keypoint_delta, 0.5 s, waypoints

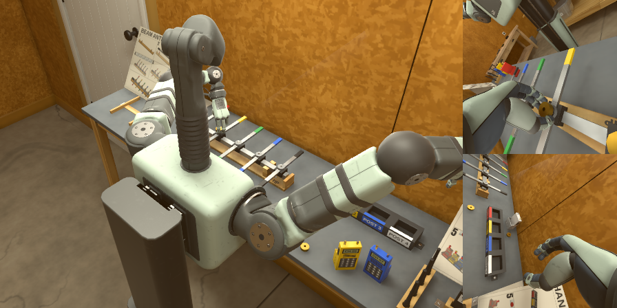R 526 717 742, 1 100 0, 5 0 100, 35, tips 12 15 104, 20 63 105, 6 63 105, -9 34 55. L -62 940 1257, 1 100 0, -29 1 96, 21, tips 12 -22 104, 20 -56 106, 4 -54 105, -8 -36 47. Base. Camera 1031, -1 65 76, 100 2 0

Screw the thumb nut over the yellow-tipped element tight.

R498499501501500503501501494t500500500i500500500m500500500r500500500 L501501501493499514502499485t500507500i499491499m501488500r500501504 B500500500
